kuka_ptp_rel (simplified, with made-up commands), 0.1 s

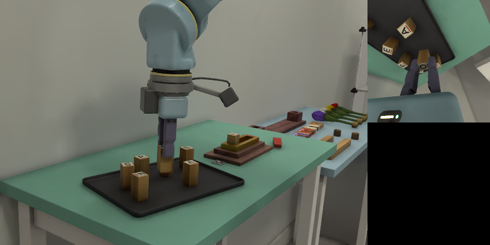R joints -5 29 9 107 -19 52 -51, 534 95 81, 0 1 -100, -81 59 0, 18. Torso joints 378. Camera 159 601 268, 55 -80 -22, -82 -57 5

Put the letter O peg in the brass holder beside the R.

PTP_REL {A1 2.97, A2 -1.09, A3 0.69, A4 -0.15, A5 -0.51, A6 1.43, A7 -5.47}
GRIP(0.0)
